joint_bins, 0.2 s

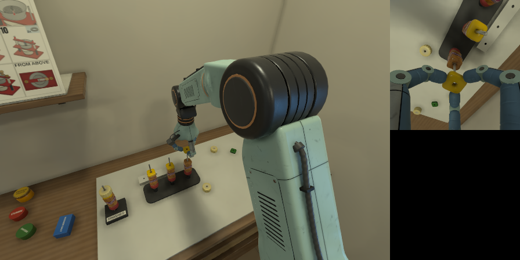R joints 2 22 94 1 60 -2, 508 -14 200, 0 1 -100, 100 0 0, 30, tips 0 -22 132, 20 11 132, -20 11 132. Torso joints 309. Base. Camera 48 172 695, 71 -35 -61, -44 -90 0

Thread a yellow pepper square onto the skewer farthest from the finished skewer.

128 135 134 128 115 128 27 128 128 128 128 128 128 128 128 128 128 128 128 128
